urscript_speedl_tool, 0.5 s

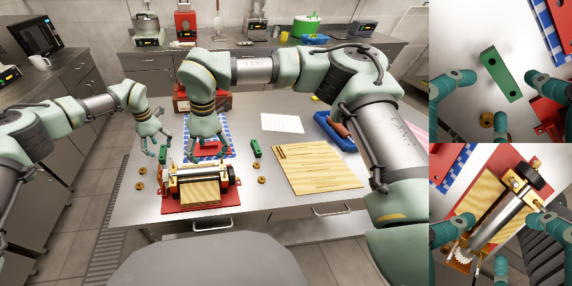R -26 383 348, 1 100 0, 30 0 -95, 66, tips 0 -41 147, 35 21 147, -35 21 147. L -229 504 486, 11 99 1, 99 -11 12, 63, tips 0 40 147, 35 -20 146, -34 -20 146. Base. Head -7 45. Camera 570, 0 71 71, 100 0 0

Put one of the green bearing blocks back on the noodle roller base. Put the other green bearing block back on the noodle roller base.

speedl(in_tool([0.139, -0.040, 0.001, 0.04, -0.05, -0.71]), a=5) # right
rq_move(137) # right
set_thumb([0.000, 0.000, 0.000]) # right
set_index([0.000, 0.000, 0.000]) # right
set_middle([0.000, 0.000, 0.000]) # right
speedl(in_tool([0.001, 0.001, 0.000, 0.00, 0.00, 0.00]), a=5) # left
rq_move(141) # left
set_thumb([0.000, 0.000, 0.000]) # left
set_index([0.000, 0.000, 0.000]) # left
set_middle([0.000, 0.000, 0.000]) # left
set_base([0.000, 0.000, 0.000])
set_head([0.00, 0.00])
